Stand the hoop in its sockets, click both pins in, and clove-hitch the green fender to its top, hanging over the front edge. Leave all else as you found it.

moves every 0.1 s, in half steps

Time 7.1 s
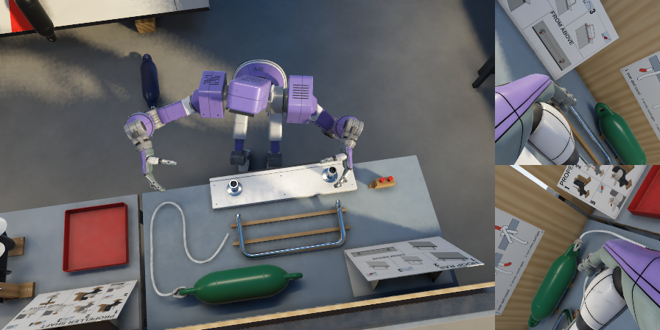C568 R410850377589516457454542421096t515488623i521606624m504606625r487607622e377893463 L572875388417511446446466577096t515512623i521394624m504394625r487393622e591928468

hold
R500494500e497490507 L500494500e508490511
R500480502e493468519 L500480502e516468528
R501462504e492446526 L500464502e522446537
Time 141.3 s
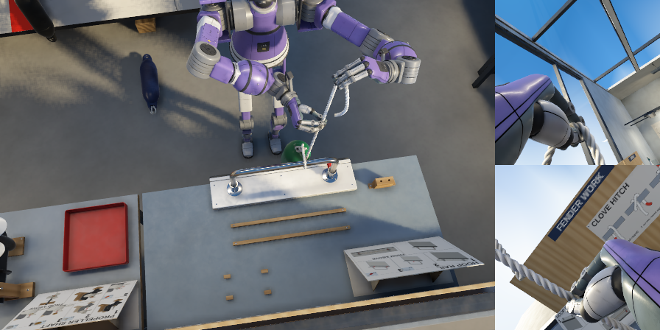C568 R555799407595507468468500405000t515539624i521549625m504548624r487549623e454764448 L555730405408531474527595517000t514453624i522450625m504456624r488453622e605784476

hold
Rt506542474m501489494
hold
hold
R473500508504498499500i497474486 L488530490501500496500
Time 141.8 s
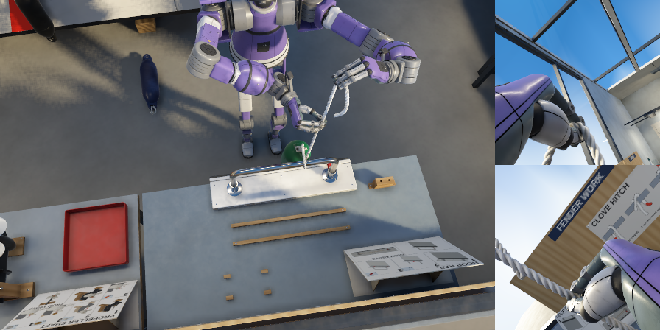C568 R555799407595507468468500405000t516540624i521550625m504548624r487548623e454764448 L555730405408531474527595517000t514453624i522450625m504456624r488453622e605784476

R446504516506496497500 L474564476503498491500
R426506519508494497500 L463586467502498490500
R424510520510494497500 L463586469503498491500
R424516520512494496500 L467582471503498491500
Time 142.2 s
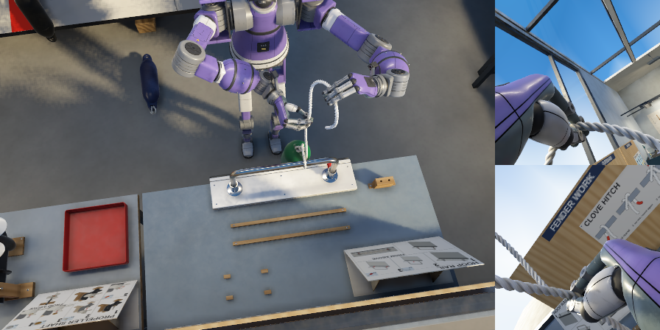C568 R542801410596506472471505404000t516540624i521550625m504548624r487548622e439764450 L549745399411536474532593518000t514453624i522450625m504456624r488453622e605791475

R426522521512494496500 L467582471503498491500
R424528520512494496500 L465582471502498490500
R424534518512494496500 L463582471504498489500
R426542517514494496500 L462582473504498489500
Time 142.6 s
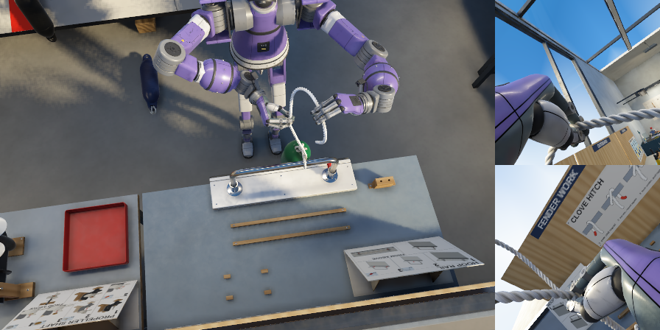C568 R526806415597506476476514404000t515540624i521550625m504548624r487548622e422769455 L542763393414543473538590521000t514453624i522450625m504456624r488453622e603797473

R430550517514494496500 L460582474502498490500
R434554516516494496500 L458578476503498491500
R436562518517494495500e426558544 L456578476505498491500
R442566519519496495500e436560542 L456576476504498489500
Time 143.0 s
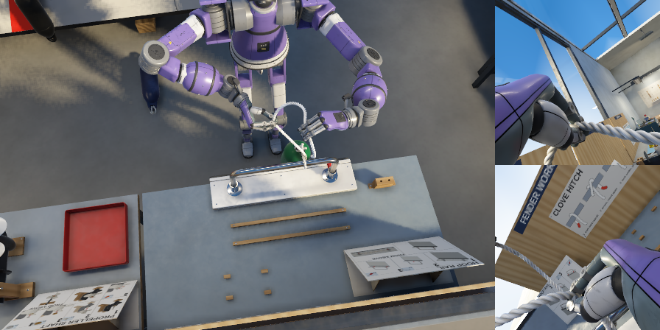C568 R512818418598505481480526405000t515540624i521550625m504548624r487548623e406779463 L533780388417549473544587524000t514453624i522450625m504456624r488453622e599803471

R449574522523496494500e444562543 L454580475504498489500
R458578518525496494500e457560537 L456578476502498490500
R465580511525498494500e470550529 L456574478502498490500
R471586508528498496500 L456580478504498489500
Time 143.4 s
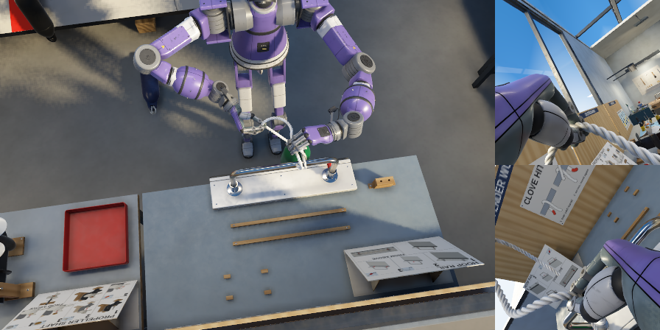C568 R503834422599504484484543411000t515540624i521550625m504548624r487548623e397792471 L524797383422556474550582527000t514453624i522450625m504456624r488453622e594808468

R479584509530498496500 L456576478504498489500
R492582513532500495500 L461580484507496491500
R503572518532502495500 L466574491509494491500
R509568521532506495500e512530488 L472572500509494491500
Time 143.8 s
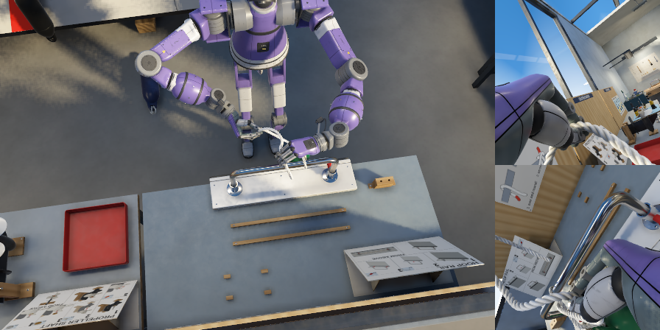C568 R501851425599503485486562423000t515540623i521550625m504548624r487548623e397799471 L516813379426563475555577532000t514453624i522450625m504456624r488453622e588812466

R511566521532512497500e516534485 L475572508511492490500
R511562519530516497500e521532481 L477570510511490492500
R513564516528518496500 L477572512513490492500
R512562512526520496500 L479568511513490492500
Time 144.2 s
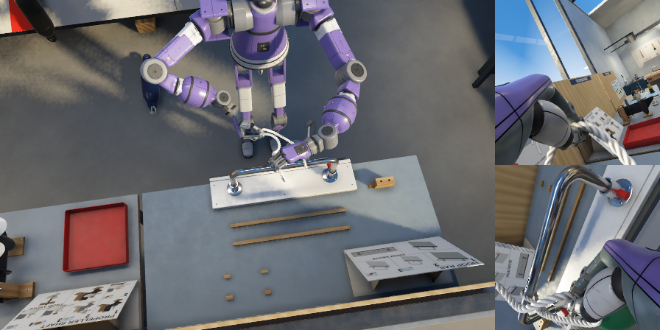C568 R503864428597504475481577440000t515540623i521550625m504548624r487548623e401806467 L511829381432569476557571542000t514453624i522450625m504456624r488453622e589817467

R512564512526522498500 L479570511513490490500
R507564519524522500500 L479570509511492490500
R502566526522524501500 L477572510511492490500
R502568526520526501500 L477570512513490492500
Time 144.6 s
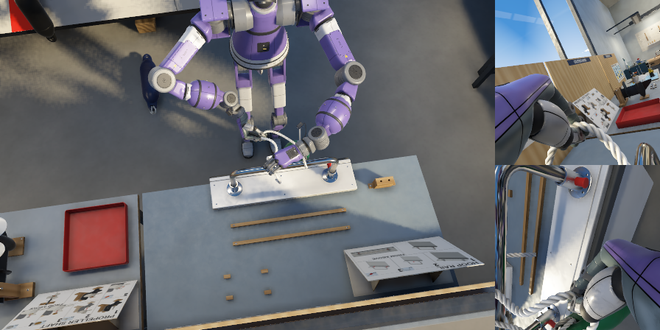C568 R504878431591509460473587458000t515540623i521550625m504548624r487548622e407814464 L507844383438575478558563551000t514453624i522450625m504456624r488453622e588819468

R504568524518526499500 L479564511511490492500
R505546517512516500500 L487540506507494495500
hold
R500502500502502500500 L500500500
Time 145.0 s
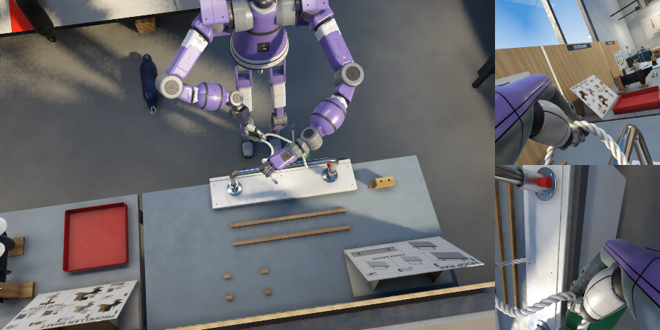C568 R505888434586513451469590469000t515541623i521550625m504547624r488547622e411822463 L504853385442579479558558557000t514453624i522450625m504456624r488453622e587820468

hold
hold
R500498500
hold
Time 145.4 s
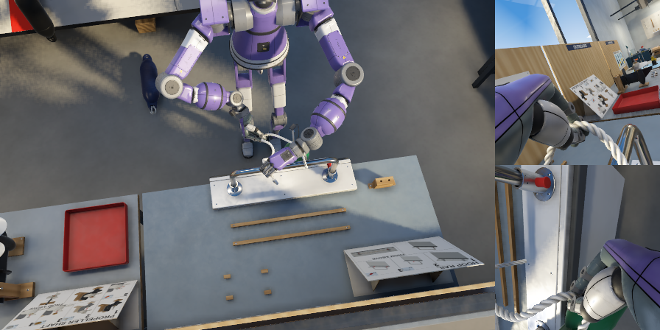C568 R505888434586513450469590470000t515541623i521550625m504547624r488547622e411822463 L504854385442579479558558557000t514453624i522450625m504456624r488453622e587820468

hold
hold
hold
hold
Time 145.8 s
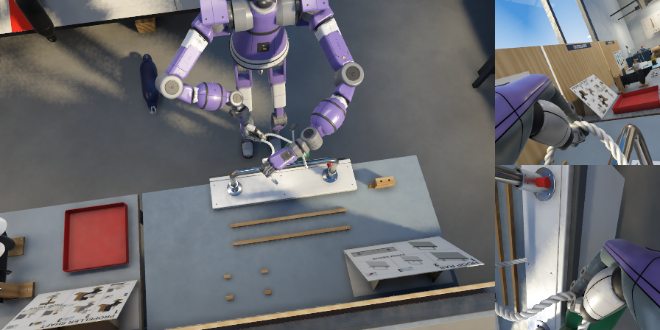C568 R505888434586513450469590470000t515541623i521550625m504547624r488547622e411822463 L504853385442579479558558557000t514453624i522450625m504456624r488453622e587820468

hold
hold
hold
hold
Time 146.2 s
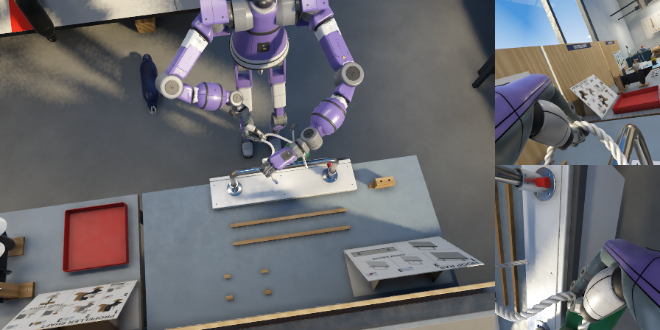C568 R505888434586513450469590470000t515541623i521550625m504547624r488547622e411822463 L504853385442579479558558557000t514453624i522450625m504456624r488453622e587820468

hold
hold
hold
hold
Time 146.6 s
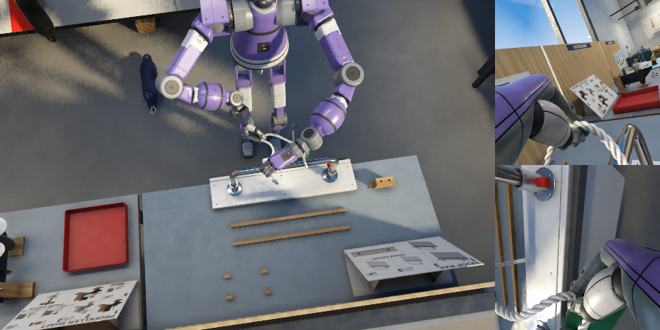C568 R505888434586513450469590470000t515541623i521550625m504547624r488547622e411822463 L504853385442579479558558557000t514453624i522450625m504456624r488453622e587820468

R502514500501502496500 L486502498501500496500
R506528499503506493500 L471504496503500491500
R506534499505508491500 L463504496503500491500
R506534499505508491500 L465504497503500491500
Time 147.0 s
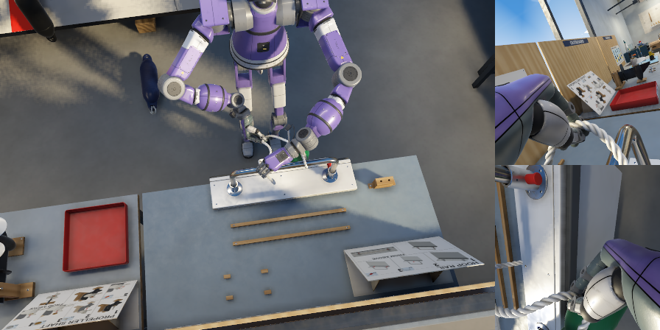C568 R506892434584510447472592473000t515541623i521550625m504547624r488547622e413826464 L499854384445582481561554558000t514453624i522450625m504456624r488453622e584817465

R506534499505508491500 L467504497503500491500
R506532499505508491500 L469502497503500491500t507460475i496526486
R504520499 L477500497t505475486i497515492m500500498r499492501
L487496496t502506499i500491500m499481502r499480501
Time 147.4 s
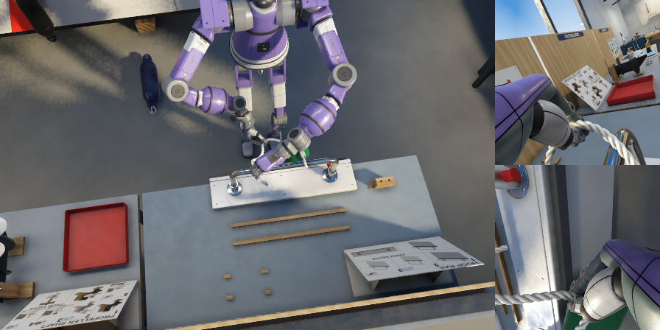C568 R507898434582507443476594477000t515541623i521550625m504547624r488547622e415831466 L493855384450585482563550559000t514453623i523450625m504455624r488452622e579812461

L493496497t501528501i500474501m499467502r498468501
L495496497t501532502i498469501m500470502r500477500
L497496494t500531501i498478499m501483500r501489498
L495496495t500515500i498491499m501493500r501495498
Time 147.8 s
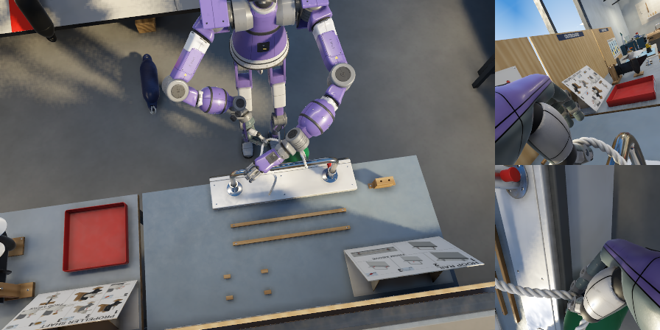C568 R507898434582507443476594477000t515541623i521550625m504547624r488547622e415831466 L492854383450585482563550559043t515481624i522422626m503424626r487423623e578812461

Lt500505500i499499499m501497500r501497499
L500496500
L513478504
L524458509
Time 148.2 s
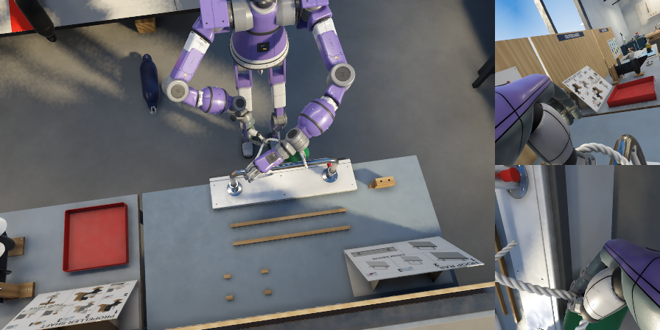C568 R507898434582507443476594477000t515541623i521550625m504547624r488547622e415831466 L492853383450585482563550559051t515487624i521421625m504421626r488420622e578810461

L530452512502498500500
R500502500 L529458516502494502500t500499500
R504512497501502496500 L525466518505488505500
R509520495503504491500 L521478521507482509500
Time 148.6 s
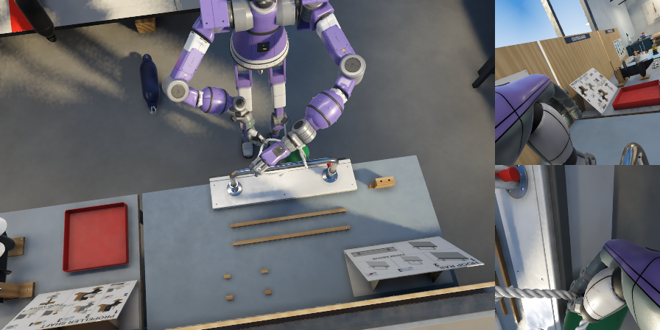C568 R507899433582506443477595477000t515541623i521550625m504547624r488547622e416832466 L499843386449584481559550563050t515486624i521421625m504421626r488420622e587800463

R511524492503504491500 L518488526510474513500
R513524492503502491500 L519492530510468515500e512412510
R513524492503502491500 L519496530512466514500e503424510
R513524490503504491500 L520500527512466514500e506448511
